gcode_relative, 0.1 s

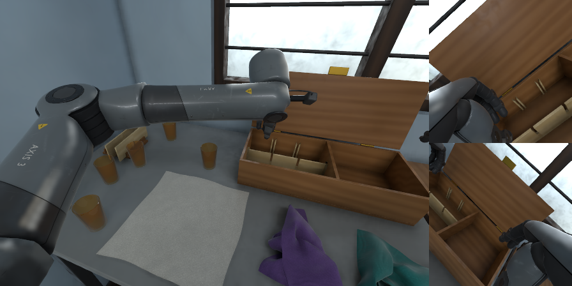R 529 -320 227, -1 0 -100, 99 17 -1, 96, tips 17 -13 122, 29 106 123, 6 107 125, -18 107 121. L 645 18 151, 4 0 -100, -100 5 -4, 21, tips 17 -28 123, 25 -66 125, 6 -65 125, -14 -66 121. Base. Head 17 34. Camera 135 26 439, 79 24 -56, 30 -96 0

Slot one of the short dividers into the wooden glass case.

T2 G91 G1 X0.2 Y19.0 Z1.4 A-0.2 B0.1 C3.8 S20.8
